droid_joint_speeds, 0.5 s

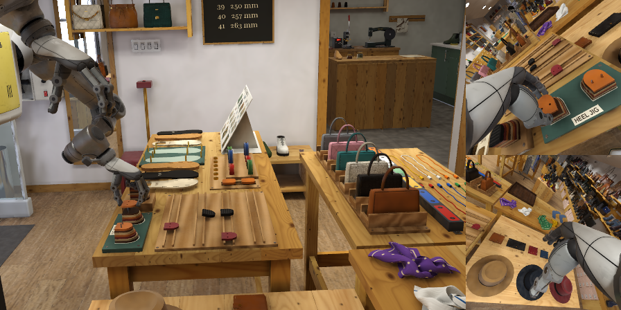R joints 59 69 -25 122 -111 99 -124, 528 -239 1337, 0 0 -100, 100 0 0, 104, tips 9 -10 133, 25 112 135, 7 113 135, -11 113 131. L joints 18 51 -78 132 -10 -91 101, 397 202 941, 0 0 -100, -96 -26 0, 42, tips 14 -20 134, 26 -78 136, 7 -79 135, -11 -47 60. Torso joints 932. Base. Camera 1045 -1108 1521, -22 93 -29, 97 22 -3

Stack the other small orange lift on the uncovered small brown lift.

[0.00, 0.00, 0.00, 0.00, 0.00, 0.00, 0.00, 0.00, 0.000, 0.000, 0.000, 0.000, 0.000, 0.000, 0.000, 0.000, 0.000, 0.000, 0.000, 0.000, -0.03, -0.03, -0.01, -0.10, -0.04, 0.07, 0.02, 0.74, 0.000, 0.000, 0.000, 0.000, 0.000, 0.000, 0.000, 0.000, 0.000, 0.000, 0.000, 0.000, 0.000, 0.000, 0.000, 0.000]
